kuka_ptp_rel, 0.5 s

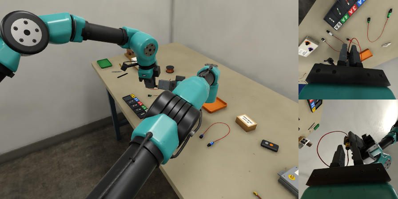R joints 0 75 31 68 96 -77, 791 -38 154, -21 98 1, -86 -19 47, 23. L joints -13 58 59 154 -59 127, 773 10 152, 19 1 -98, 96 22 19, 11. Camera 165 -393 600, 67 45 -59, 54 -84 -4

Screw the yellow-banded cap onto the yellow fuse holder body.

R: PTP_REL {A1 0.13, A2 -1.72, A3 4.24, A4 -0.17, A5 -0.11, A6 -56.71}
L: GRIP(0.0)
